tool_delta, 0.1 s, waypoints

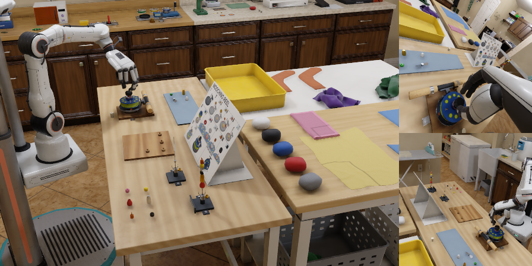R -382 848 2071, 0 100 0, 81 0 -59, 34, tips 21 39 177, 34 95 178, 9 95 178, -14 57 93, -30 55 84. Base. Camera 999, -1 48 88, 100 2 0

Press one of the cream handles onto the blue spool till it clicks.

R493495480499500508488t501515496i499494498m500493497r500500498l500500498 B500500500
